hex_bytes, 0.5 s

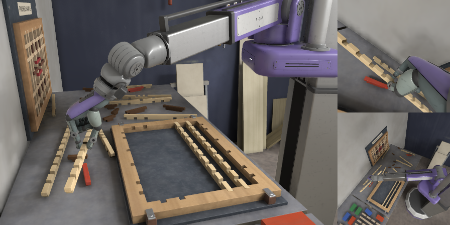R -206 316 645, 0 100 0, -99 0 -15, 0, tips 16 39 122, 16 61 122, 7 33 74, -8 29 67, -17 31 59. Base. Camera 1202, 0 34 94, 100 0 0

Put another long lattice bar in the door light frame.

75226A8208057D1722FFF800800800800800800800800800800800800800800800800800800
